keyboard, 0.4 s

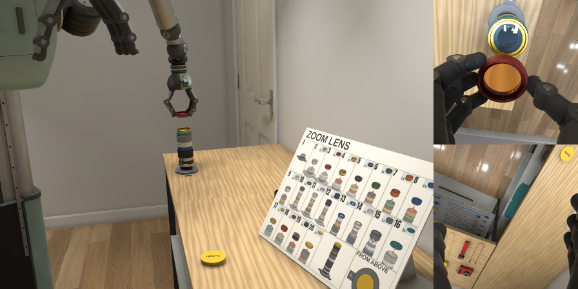R -215 15 752, 0 100 0, 77 0 64, 126, tips 0 -75 145, 23 74 147, 0 74 147, -23 74 147. L -147 286 1684, 0 100 -1, -96 0 -27, 47, tips 0 30 145, 23 -28 146, 0 -36 147, -23 -26 146. Base. Camera 1363, -1 24 97, 100 5 0

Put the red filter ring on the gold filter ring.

L> d5 f15 s25 x15
